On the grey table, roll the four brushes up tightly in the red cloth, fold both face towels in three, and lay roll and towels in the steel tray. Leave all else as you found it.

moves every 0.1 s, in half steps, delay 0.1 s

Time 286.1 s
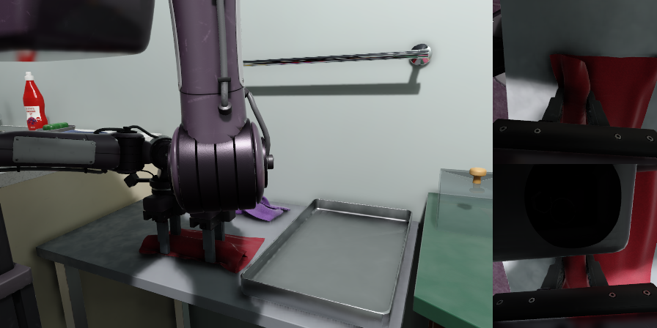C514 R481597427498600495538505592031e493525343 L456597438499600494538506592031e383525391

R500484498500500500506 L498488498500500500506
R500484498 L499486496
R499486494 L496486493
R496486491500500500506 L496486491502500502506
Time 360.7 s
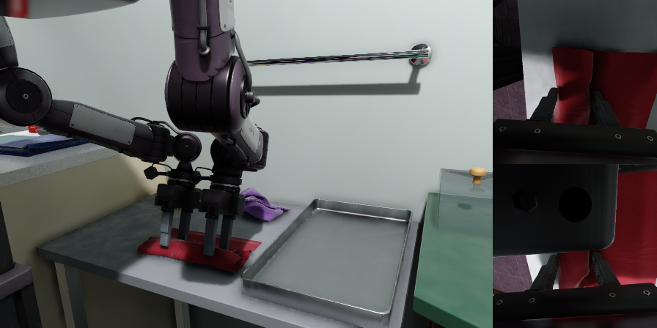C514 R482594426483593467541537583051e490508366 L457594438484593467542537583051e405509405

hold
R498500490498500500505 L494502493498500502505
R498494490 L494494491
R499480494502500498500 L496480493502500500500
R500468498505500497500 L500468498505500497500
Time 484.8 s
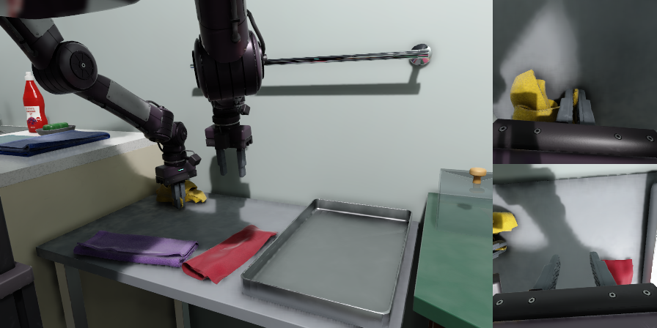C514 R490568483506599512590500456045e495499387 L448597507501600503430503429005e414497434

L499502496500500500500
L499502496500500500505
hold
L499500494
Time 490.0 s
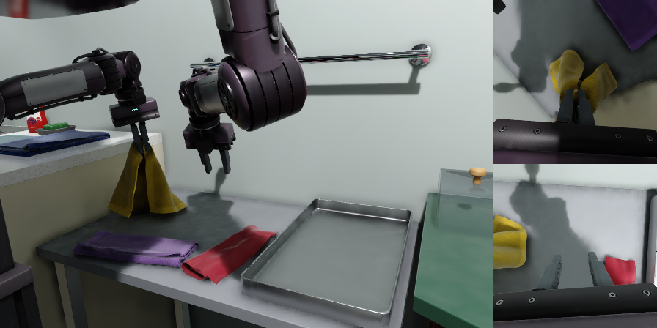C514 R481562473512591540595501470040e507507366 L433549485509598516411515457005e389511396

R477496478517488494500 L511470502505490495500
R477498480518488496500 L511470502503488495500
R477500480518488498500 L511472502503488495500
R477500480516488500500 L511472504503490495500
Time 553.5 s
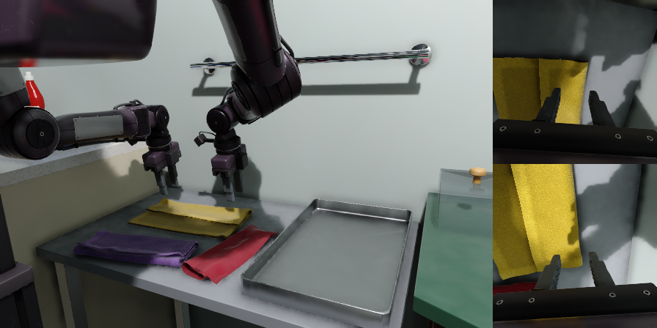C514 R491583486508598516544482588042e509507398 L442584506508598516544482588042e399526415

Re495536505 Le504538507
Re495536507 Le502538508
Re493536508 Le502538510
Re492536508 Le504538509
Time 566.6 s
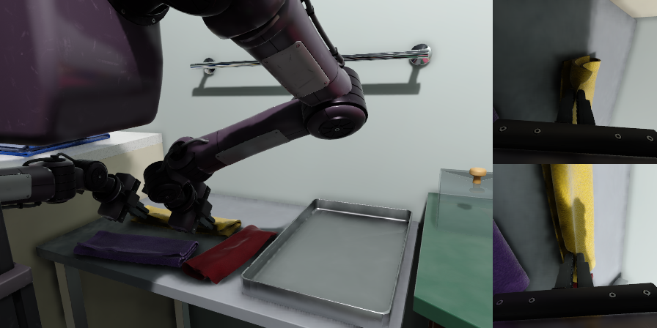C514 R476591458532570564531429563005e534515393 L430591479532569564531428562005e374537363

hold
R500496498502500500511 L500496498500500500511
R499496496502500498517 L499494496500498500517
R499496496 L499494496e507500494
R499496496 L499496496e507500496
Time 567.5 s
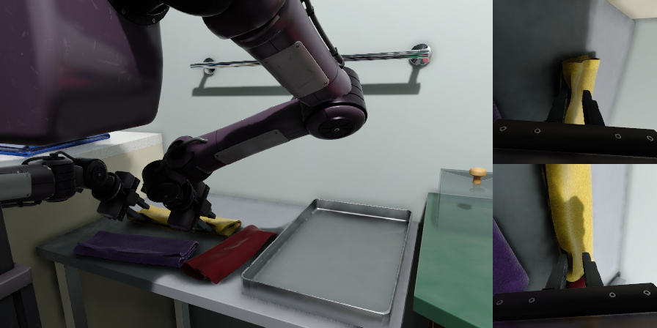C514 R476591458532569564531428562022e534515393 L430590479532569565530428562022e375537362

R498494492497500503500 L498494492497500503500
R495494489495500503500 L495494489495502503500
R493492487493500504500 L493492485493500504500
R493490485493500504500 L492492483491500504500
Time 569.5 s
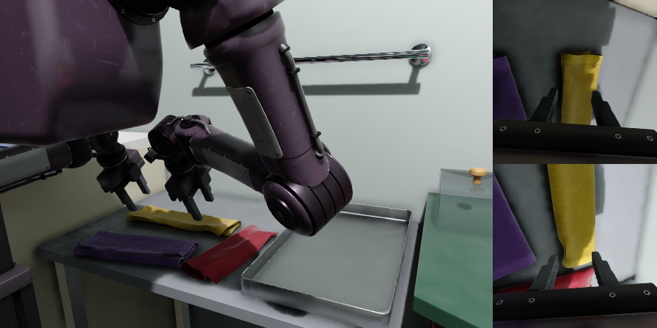C514 R474581456521588542539453579050e519541364 L430581475520588542539453579050e376542372

R500490520474500514500e403528499 L515490513474500514500
R502492526472500512500 L518490517472500514500
R503492530472500512500 L521492520472500514500
R503494532474500512500 L523494522474500512500
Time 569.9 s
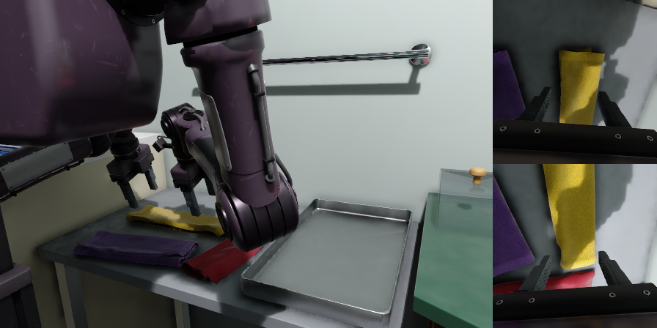C514 R474579460513596526543472586070e500546365 L433579478512596526543472586070e382547387

R503496522483500508500 L516494515483500508500
R501496506495500503500
L501498496
R499496496 L501498496500500500500
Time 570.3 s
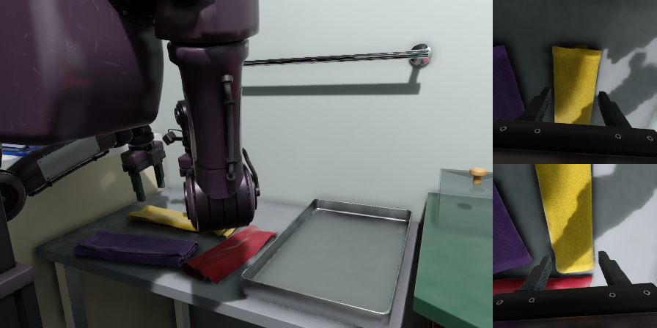C514 R474578465506599512544486589070e490544372 L436578481506599513544486589070e389548398

hold
hold
hold
R502498498 L501498496
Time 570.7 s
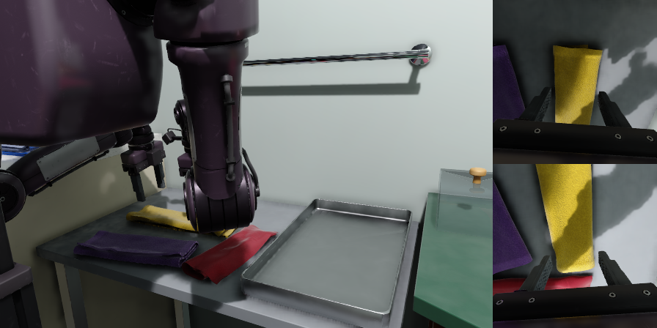C514 R474578465506599513544486589070e490544372 L436578481506599512544486589070e389548399

R505498495 L505498493 B500503500
R512500491 L510498492 B500506500
R516500490 L515498493 B500509500
R518500490 L518500490 B500511500
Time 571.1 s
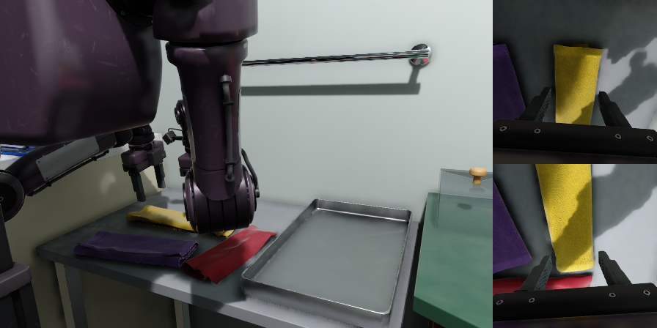C514 R474578465506599513544486589070e490544372 L436578481506599513544486589070e388548399

R522500487 L522500487 B500513500
R523498485 L524498487 B500514500
R524498487 L524498487 B500513500
R520498487 L520498487 B500512500
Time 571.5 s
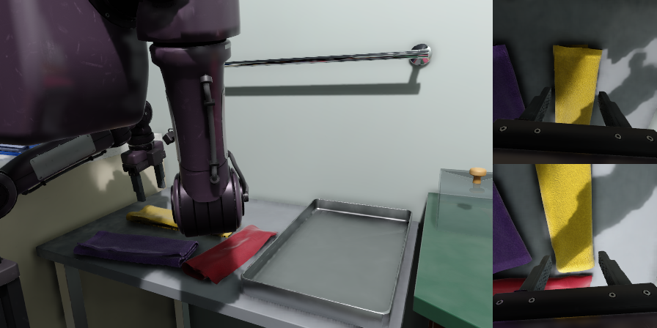C514 R474578465506599513544486589070e486545372 L436578481506599513544486589070e383548403

R518498490 L518498490 B500510500
R514500491 L514498491 B500507500
B500504500
hold
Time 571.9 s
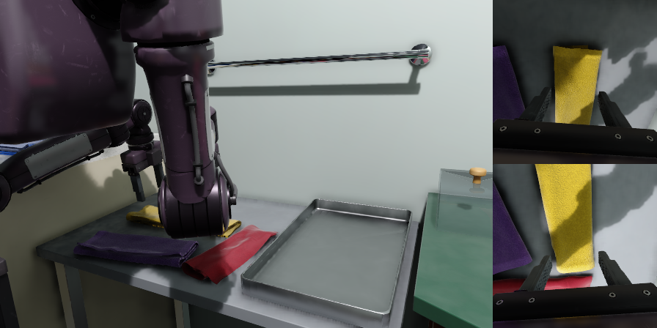C514 R474578465506599513544486589070e482546371 L436578481506599512544486589070e379548406

R502498498 L502498498
hold
hold
hold
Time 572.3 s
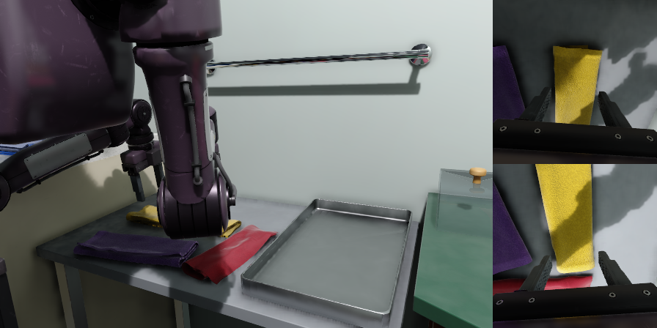C514 R474578465506599513544486589070e482546371 L436578481506599512544486589070e378548406

hold
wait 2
R502500498500500500497e511500502 L500500500500500500497
R502510502497500503500e508498508 L501510504497500503500
R505520505491500504500 L504520509491500504500
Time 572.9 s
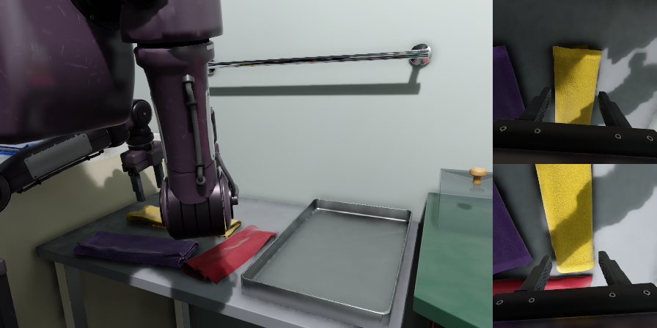C514 R474578465506599512544486589070e483546371 L436578481506599512544487589070e379548406

R506524507489500505497 L505524513489500505500
R506526507489500506497 L503526512489500505497
R505526503489500506500 L501526506489500506500
R502524500491500504497 L500524502491500506497
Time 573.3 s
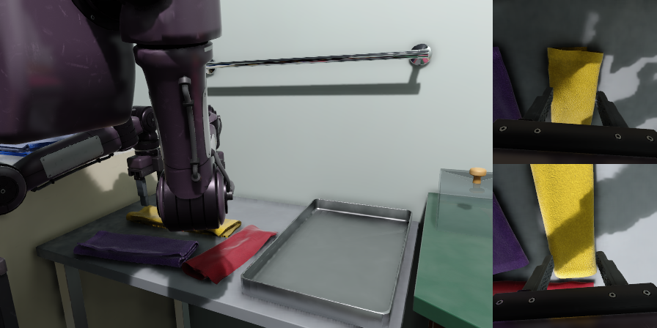C514 R475584467502600504544496589064e481545375 L437584484502600503544496590064e384548409

R502524500495500503500 L500524500
R500526498498500500497 L500524498498500500497
R499526496500500500500 L500526498
R502524498500500500497 L500524498500500500497
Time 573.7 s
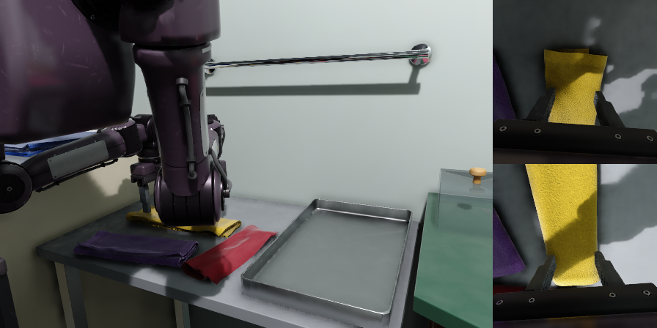C514 R475589467500600500545500590058e479544377 L437589485500600500544500590058e385548411

R502514498 L502514498
R500504498502500500497 L502504498502500500497
hold
R500498498500500500497 L500498498500500500497
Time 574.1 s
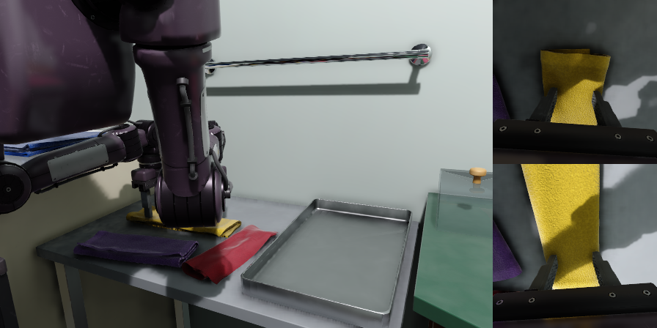C514 R475593467500600500545500590052e480544377 L437593485500600500545500590052e385548411

L500498498
R500498500500500500497 L500498498500500500497
L500500498
R500502498 L500504498
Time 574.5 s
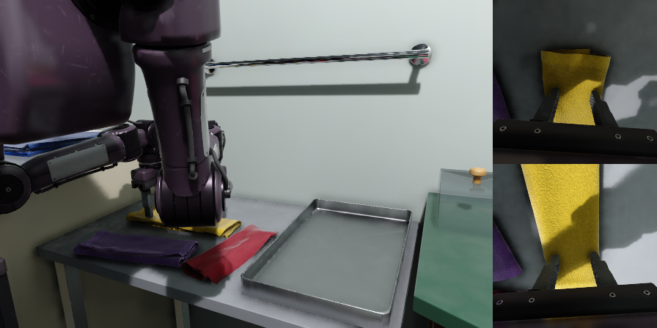C514 R475593467500600500545500590046e480544377 L437593485500600500545500590046e385548411

R502508498 L500508498
R502510498 L500508500
R502510498 L500508500
R500506498 L500506498
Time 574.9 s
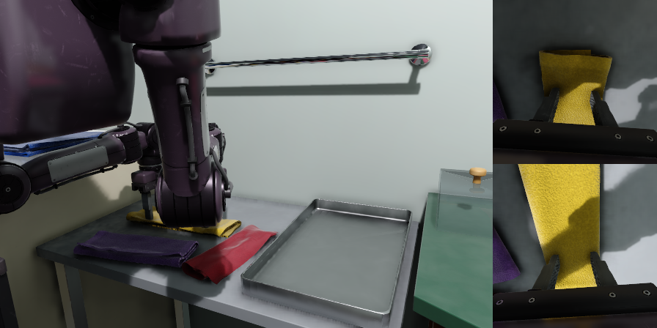C514 R476595467500600500545500590046e480544377 L437595485500600500544500590046e385548410

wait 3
R500502498 L500502498
R500504498 L500504498
hold
L500504498
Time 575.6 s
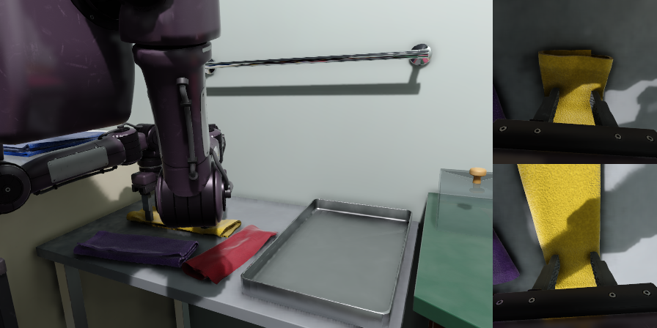C514 R475595467500600500545500590046e480544377 L437595485500600500545500590046e385548410

hold
R502504498500500500496 L500504498500500500496
hold
R500504498
L500504498500500500496
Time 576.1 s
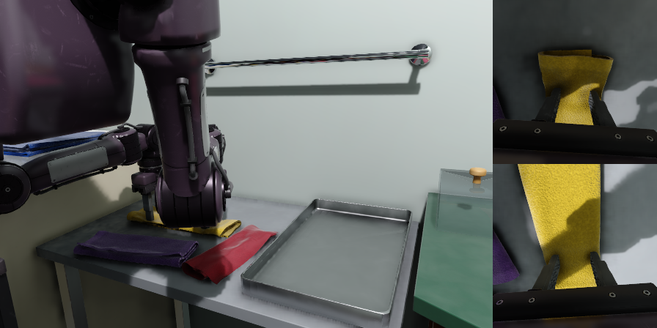C514 R476595467500600500545500590046e480544377 L437596485500600500545500590042e385548410

R500504498500500500496
L500506498500500500496
R500504498500500500496
L500504498500500500496
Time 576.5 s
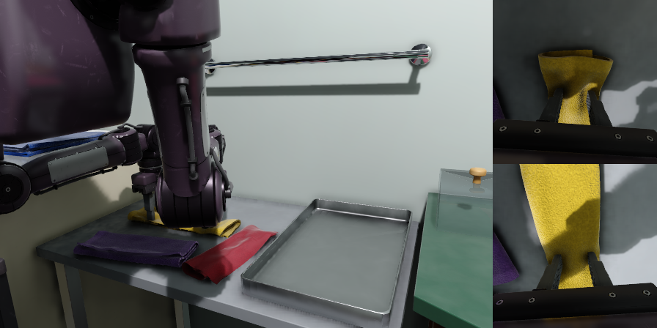C514 R475595467500600500545500590035e480544377 L437596485500600500545500590035e385548410

R502504498500500500496
L500504498500500500496
R500504498500500500496
L500504498500500502496
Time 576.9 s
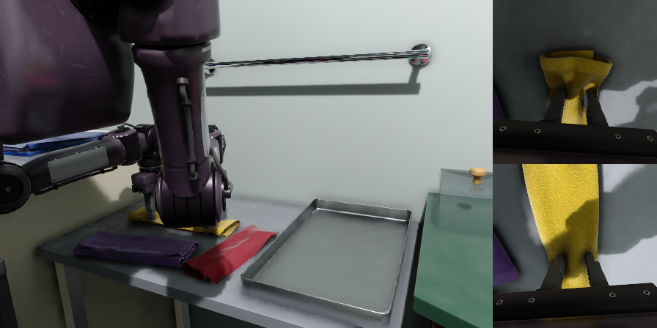C514 R475596467500600500544500590028e480544377 L437596485500600500545500590028e385548410

R502504498500500500496
L500506498500500500496
R500504498500500500496
L500504498500500500496
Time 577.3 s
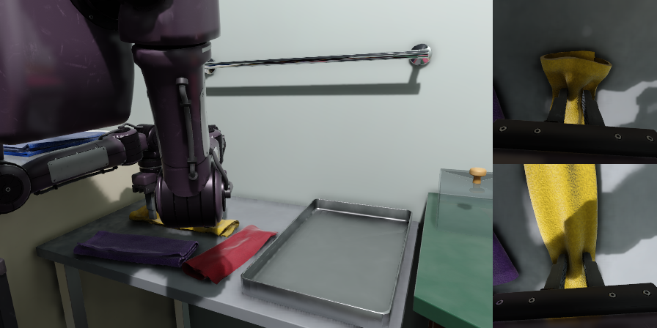C514 R475596467500600500544500590021e480544377 L437596485500600500545500589022e385548411

R502504498500500500496
L498504498500500500496
R500506498498500500496
L500506498500500500496
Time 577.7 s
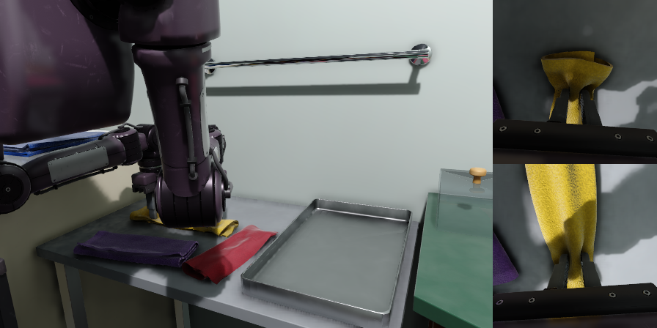C514 R475595467500600500544500590017e480544377 L437596485500600500545500589017e385548411

R501504496500500500496
L500504498500500500496
hold
L500506498500500500496
R502504498500500500496
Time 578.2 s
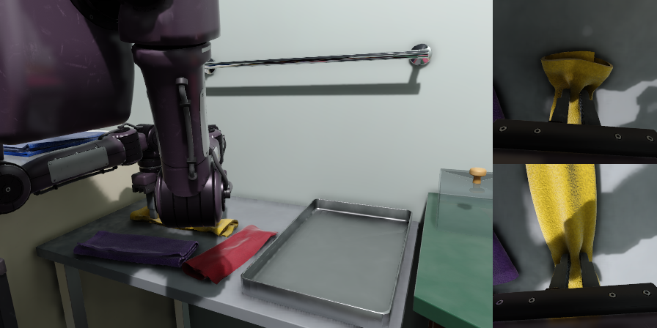C514 R475595467500600500544500590015e480544377 L437596485500600500545500589015e385548410

hold
R500506498500500500506 L498504498
hold
L500506498500500500506
R501504496
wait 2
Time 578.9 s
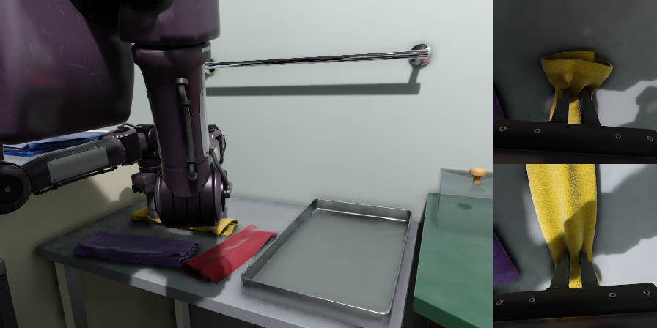C514 R475595467500600501544500590014e480544377 L437596485500600500545500589014e385548410

hold
hold
R502506498
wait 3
R502504498 L498502498
R502494498e501486504 L498492498e501486504
R502476498e500468502 L500476498e501470504
R500458498500502500506e500458502 L500458498500500502506e501458504
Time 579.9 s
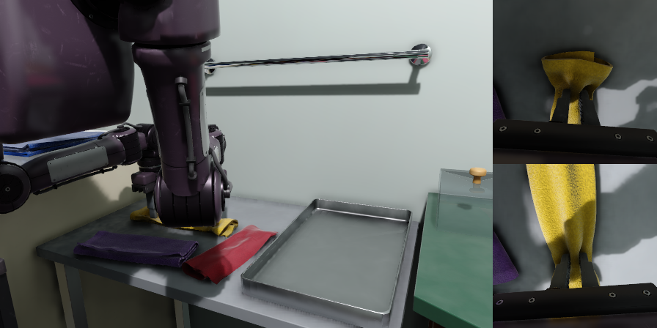C514 R476595467500600500544500590014e480543377 L437595485501600500545500589014e385547410

R499448496e500456502 L499448496e503456503
R499446496e501456504 L500446498e503456503
R500454498500500500506e501456504 L500454498e503458503
R500462498e501458504 L500462498e503458503
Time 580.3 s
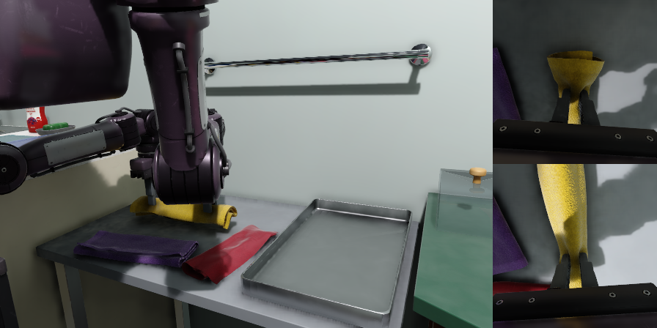C514 R475584467500600500545500589013e480534377 L437585485500600500545500589014e385538410

R502472498e501458504 L500472498e502460502
Re501476504 Le503476503
hold
hold
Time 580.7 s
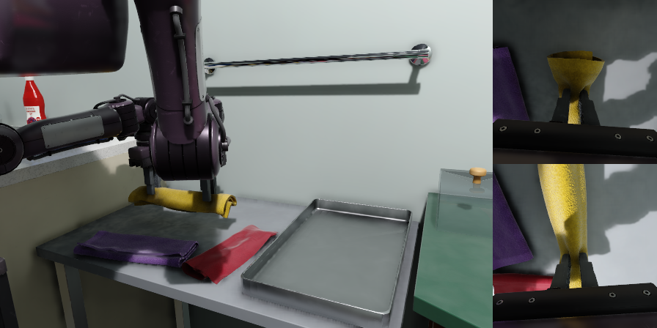C514 R475579467500600500545500589013e480527377 L437579485500600500545500589013e385530410

hold
hold
hold
R502488489500508500500 L506488501500506500500
R503480485500514500500 L511480504500514500500
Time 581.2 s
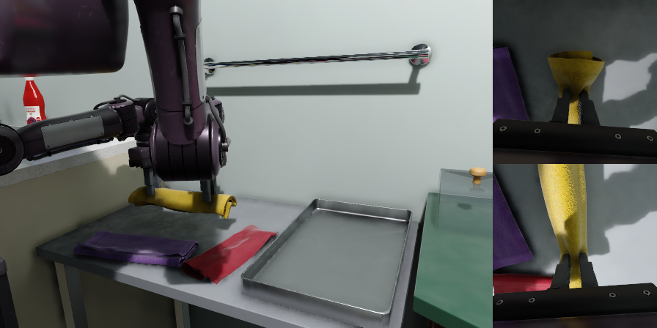C514 R476579467500600500545500589013e480527377 L437579485500600500545500589013e385530410

R503486487500510500500 L509484502
L504494499500504500500
hold
hold
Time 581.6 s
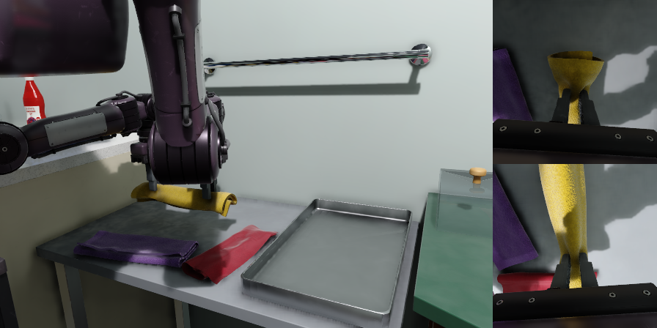C514 R476576465500600500551500586013e480528375 L439576485500600500551500586013e387530412

hold
R500498498 B500500498
B501498491
B502495479
B503493465
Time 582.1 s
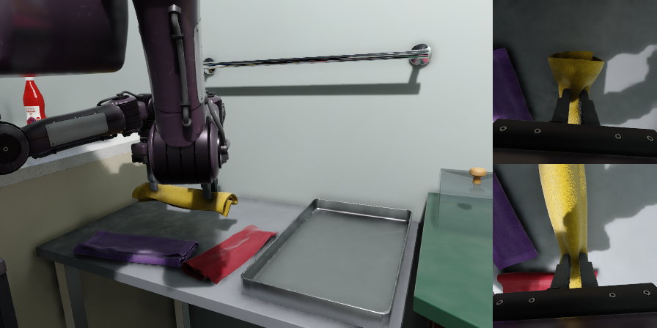C514 R476576465500600500551500586013e480527374 L439576485500600500551500586013e387530412

B504491453
L501498498501500502506 B505488443
B506486435
B507485430
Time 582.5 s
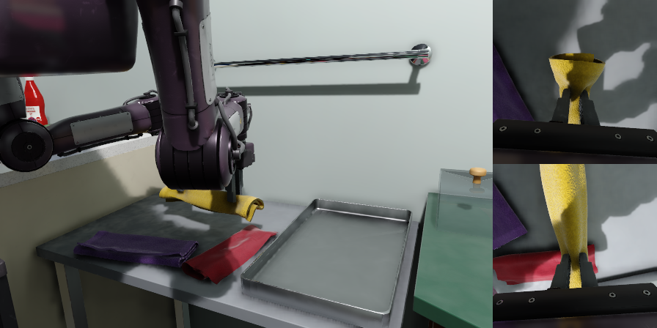C514 R495576456500600500562500578013e485527366 L461576482500600500563501578013e399530416

B507485427
B506484426
R499498498500500500506 B506485428
B506486432
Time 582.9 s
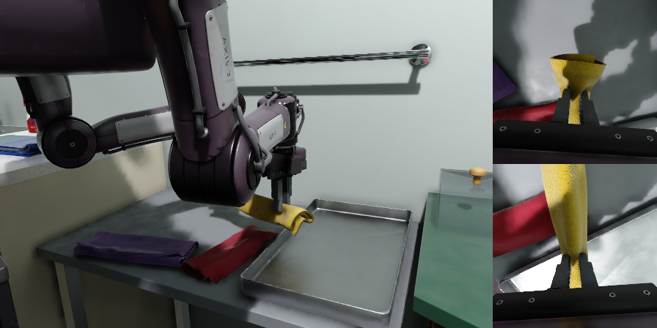C514 R518577440500600500576500565013e492527351 L489576472499600500576501565013e418530420

B505488439
B504489448
B504491460
L497498500500500497506 B503494472
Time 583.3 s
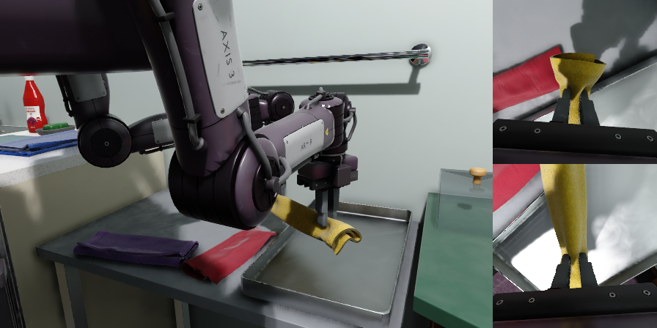C514 R540576417499600500588500547013e495527338 L518576454499600500588501547013e435530419

B501497485
hold
hold
hold
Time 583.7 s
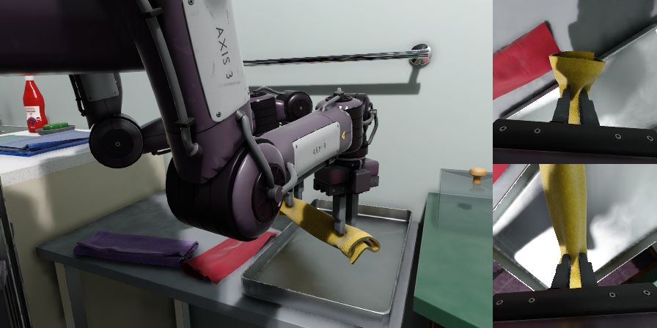C514 R544576410499600500591500542013e495527334 L525576448500600500591500542013e440530417

hold
hold
hold
hold
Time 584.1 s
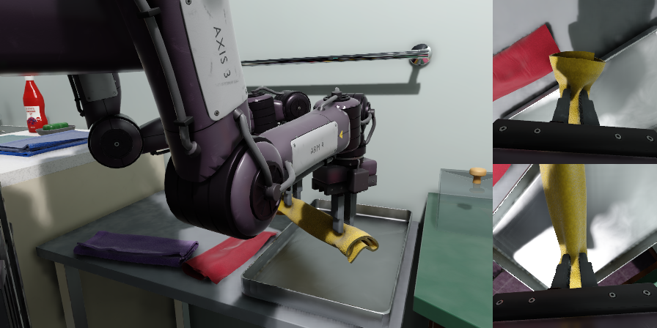C514 R544576411500600500591500542013e495527334 L525576449500600500591500542013e440530418

hold
hold
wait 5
Re510498498
hold
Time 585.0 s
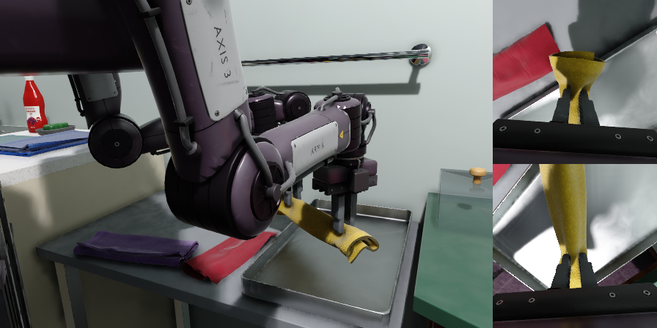C514 R544576411500600500591500542013e495527334 L525576449500600500591500542013e440530417

R500498494499508499500 L510498498500508500500
R502498489499518499500 L525498499500518500500
R504500484500524500500 L535498500500524500500
R502500486501524501500 L537500498500524500500
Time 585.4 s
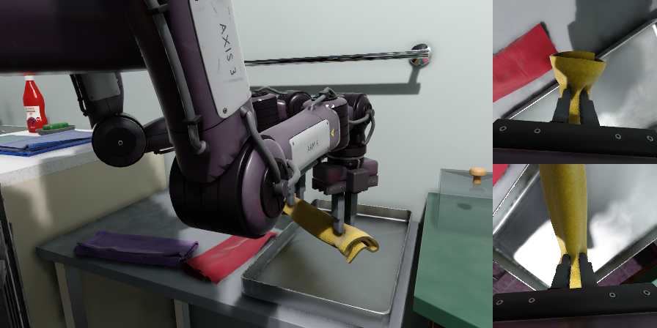C514 R544576410500600500592500538013e496527333 L526576449500600500592500538013e442529418

R501500487500524500506 L537498496501524499500
R499500486500526500500 L537498496501526499500
R501500487500526500500 L535498497500526500500
R502500489500524500500 L537498496500524500500
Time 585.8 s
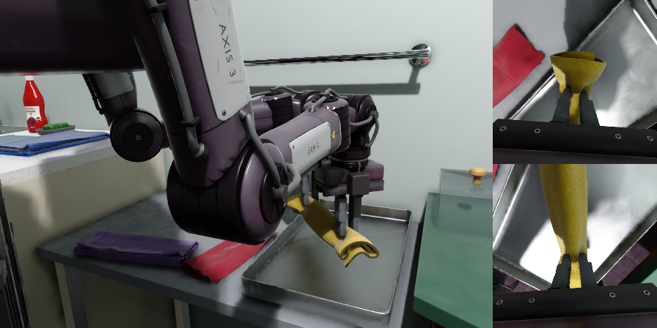C514 R545577407499600500598501518012e496528331 L536577448500600500598500518012e450528420

R501498490500524500500 L537500496500524500506
R500500492500524500500 L537500493500526500500
R500500492499524499500 L535498491500526497500
R500498492499526499500 L537498493500524497500
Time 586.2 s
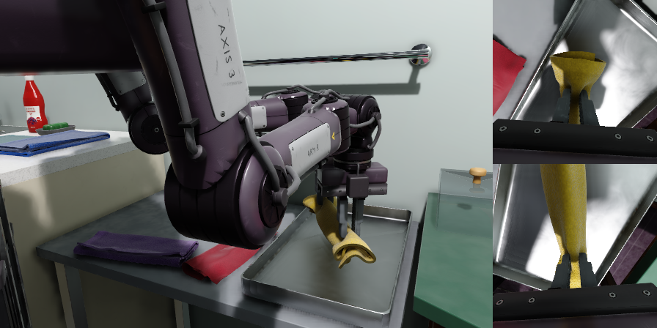C514 R545577405499600501600501500012e496528330 L544577447499600500600501499012e458525422

R501498493500526500506 L537498493500524500500
R503500494500524500500 L536498490500524500500
R501500496500524500500 L536498490501524499500
R501498496500524500500 L535498489501526499500
